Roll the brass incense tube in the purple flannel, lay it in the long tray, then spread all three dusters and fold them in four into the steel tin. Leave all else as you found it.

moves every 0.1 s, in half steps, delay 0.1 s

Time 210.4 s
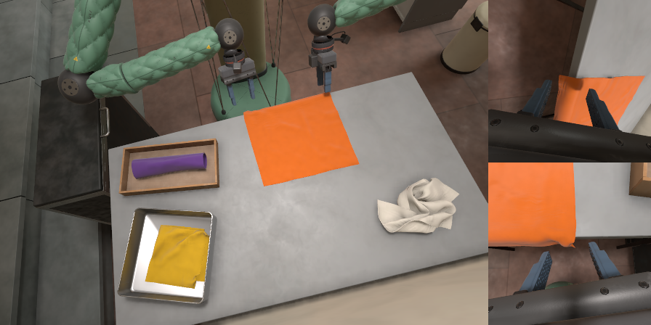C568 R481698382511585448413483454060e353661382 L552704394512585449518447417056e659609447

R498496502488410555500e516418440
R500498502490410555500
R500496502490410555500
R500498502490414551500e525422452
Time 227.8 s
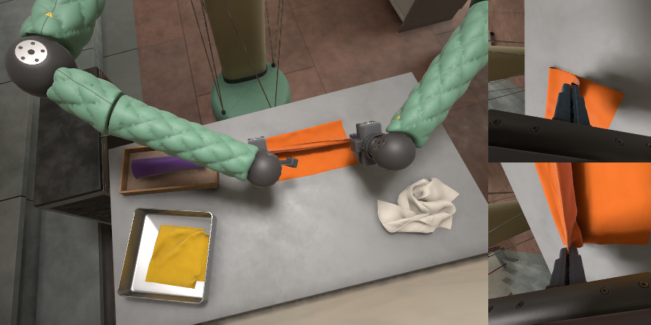C568 R492694332490582557512558419003e390596345 L566694339489582557512558419002e634597408

R504534464499502506500 L509534459
R502530466 L508530463498502500500
R501524469 L508524467
R501516476 L506516475
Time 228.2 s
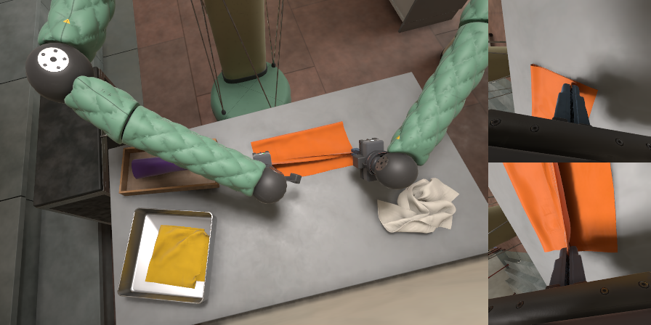C568 R494701324488582557508558419003e397600344 L568701330488582557508558419002e628603403

R500510484 L506510483
R497506493 L504504493
hold
hold
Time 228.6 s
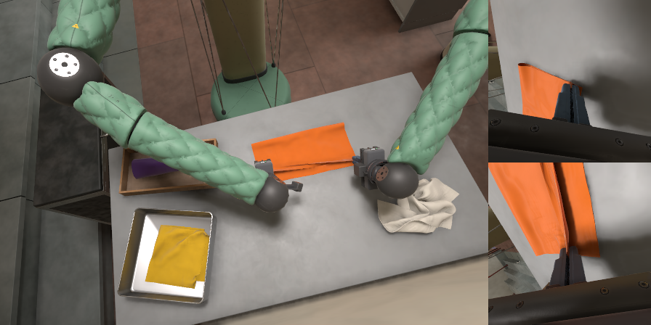C568 R495704320488582556508557418003e400602343 L569704326488582556508557418002e625605401

R496498501
R496498501500500502510 L502498500500500500510
R496496501500500502507 L502496500500500500508
R496494501500500502523 L502494500500500500522
R498490500 L502488500
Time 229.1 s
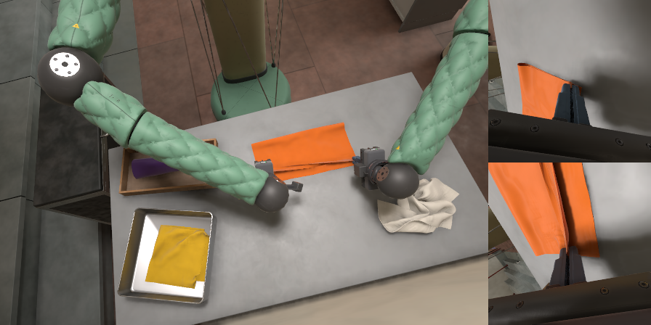C568 R494704320488582556507557418009e400602343 L569704326487582556508557418003e625605401

R500486498500498500527 L498486500500502498520
R501482496e521500497 L498482498e479500485
R499478494500500500509 L499480496e479498483
R500468490 L502466490e483496486
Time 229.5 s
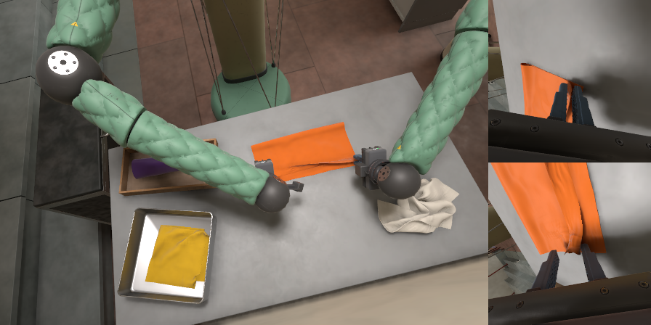C568 R494702319487582556508557418036e401601343 L570702326488582556508557418009e625604401

R501456488498500500495 L505452487498500500500e486488489
R500446490486500497500 L514432485488500497500
R500446498475500494488 L520420486479500495500
R501452506469500493500 L529412490471500493500
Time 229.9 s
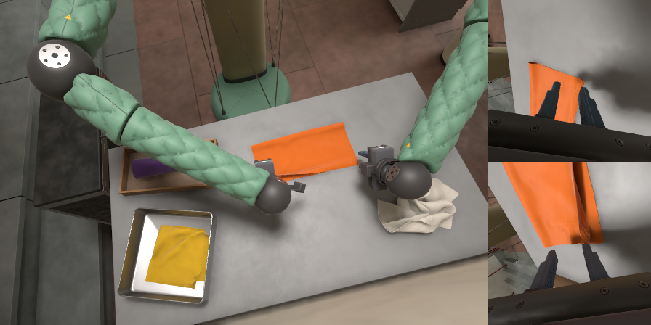C568 R495694316488584553508554416041e399595343 L571693322489584554508555417029e627598401

R501462515467500492492 L536412494467500492500
R502476517467500492500e478464505 L539422499469500493500
R503486515469500491500 L534436502473500494500e529464533
R502492509481500494500 L520464502484500496500
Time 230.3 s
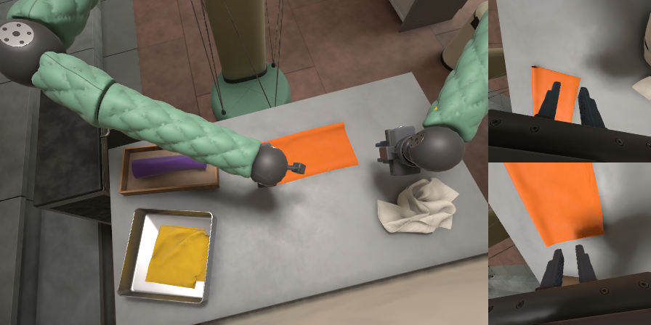C568 R496686318492594532510533406021e391584345 L579676321493594534510534407029e637586412

hold
L496498499
hold
L497496503
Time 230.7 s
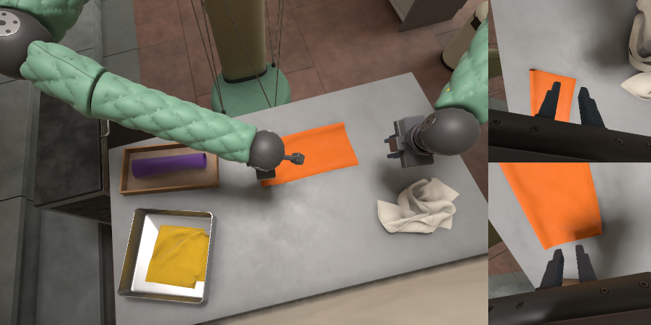C568 R496686319495597524511524404021e388582345 L581672321495596527511528404029e640583415

hold
R497494503 L499494506
R497494503 L497494505
hold
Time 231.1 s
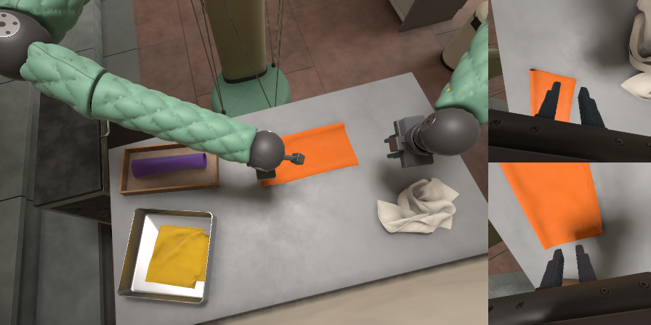C568 R496685319495597524511524404021e388582345 L581671321495596527511528404029e640582416

L498496502
hold
hold
R503496505498508502503
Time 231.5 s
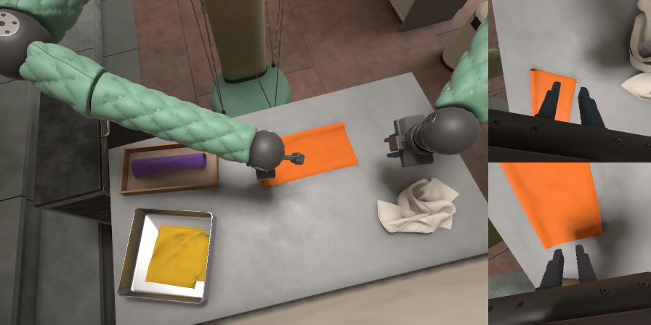C568 R496685319495597524511524404021e388582345 L581671321495596527511528405029e641582416

R510496509495516503508e526498494
R520496513493524505500
R526496514493530505505
R526500514493532505500
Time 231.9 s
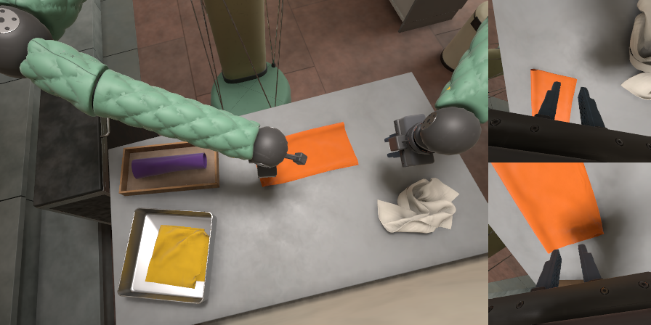C568 R499685321495598522500522402029e391579345 L581671321495596527511528404029e640581416

R526496512491534504505 L498496502
R526496512491534504500
R524496514493534505505e536498494
R526498514493534505500e538494494
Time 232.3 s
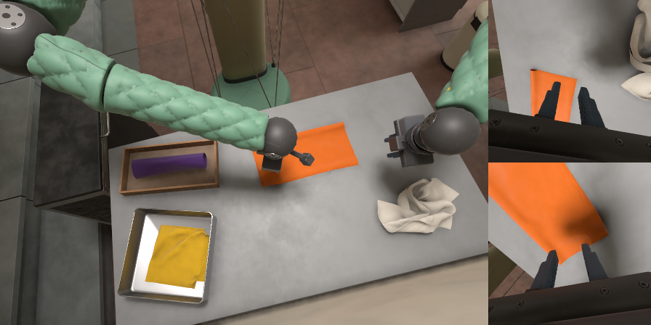C568 R504685323497599517476515404039e395577344 L581671321495596527511528405029e640581415

R526498514491532502505
R526498514491532502500
R524498514493534503504
R524500512494534501500
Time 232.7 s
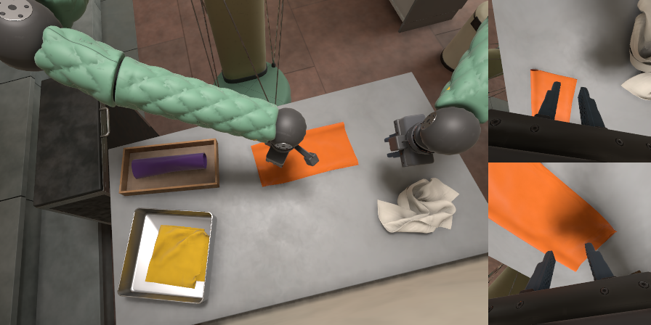C568 R510685326498599512453509412049e400574344 L581671322495596527511528405029e640581415

R524502512494534501504e536502496
R524504514494534501500
R526504514494534501504
R524506514494534499500
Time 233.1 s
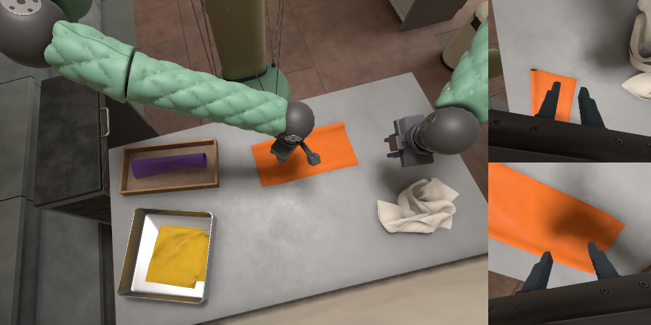C568 R516686328499600508433505426057e405572343 L581671321495596527511528405029e640581415

R522508513494534501504
R524512514494534501500e540508497
R526514512494534501504
R523516509494534501500
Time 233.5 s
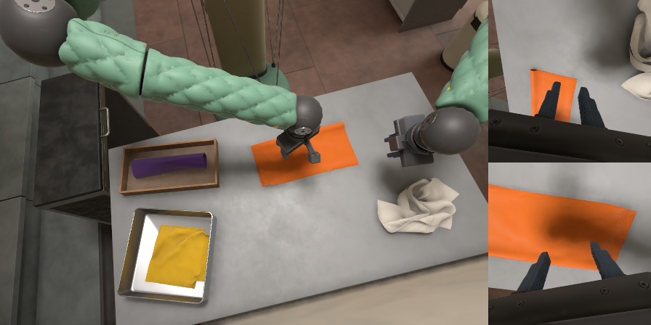C568 R521689330500600503416502445065e411572343 L581671321495596527511528405029e640581415

R522520511496534501500
R518532510498530500500
R516542510498526500500e536538496
R511540507498520500500e531536497
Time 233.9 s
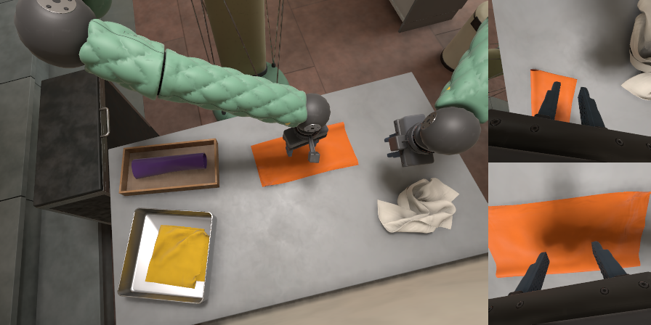C568 R526694332500600501406500467069e418574343 L581671322495596527511528405029e640581415

R509530504500514500500e527530498
R505528505500508498500
R502528502
R496522501
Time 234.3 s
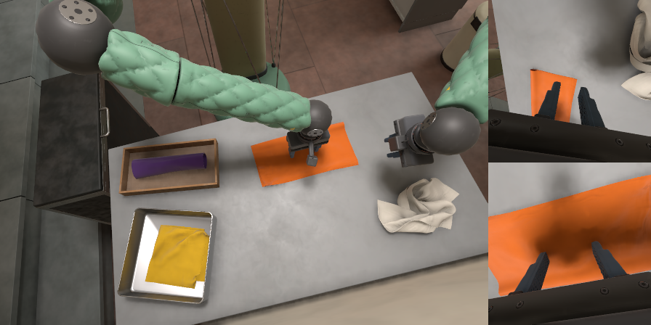C568 R529702333500600500402500478069e422578342 L581671321495596527511528405029e640581415

R496514501
R498508502
R498504502
hold
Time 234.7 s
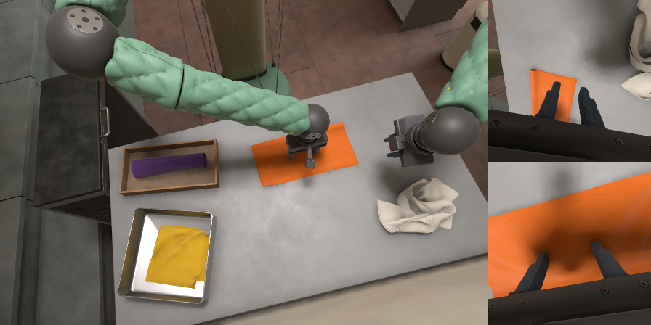C568 R529706333500600500402500478069e423581342 L581671321495596527511528405029e640581415

hold
hold
R498502502500500500491
hold
hold
